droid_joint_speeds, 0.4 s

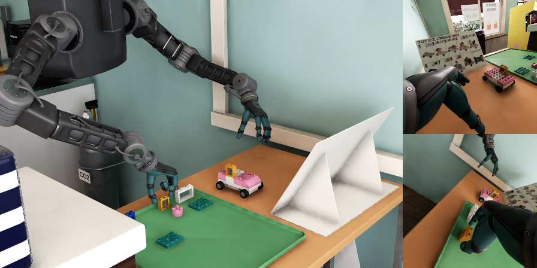R joints 44 69 -87 114 73 -27 -26, 370 -213 46, 0 0 -100, 40 91 0, 29, tips 16 16 124, 15 77 126, 6 43 74, -10 41 66. L joints 14 50 -32 98 83 -41 -13, 508 202 107, -8 -44 -90, -86 48 -16, 96, tips 15 12 123, 21 -106 124, 4 -106 125, -13 -107 122. Torso joints 471. Base. Camera 1085 -1497 776, -39 86 -34, 92 40 -3

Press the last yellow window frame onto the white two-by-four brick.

[0.04, -0.07, -0.13, -0.11, 0.00, 0.10, -0.03, 0.70, 0.000, 0.000, 0.000, 0.000, 0.000, 0.000, 0.000, 0.000, 0.000, 0.000, 0.000, 0.000, 0.00, 0.00, 0.00, 0.00, 0.00, 0.00, 0.00, 0.00, 0.000, 0.000, 0.000, 0.000, 0.000, 0.000, 0.000, 0.000, 0.000, 0.000, 0.000, 0.000, 0.001, 0.000, 0.000, 0.000]
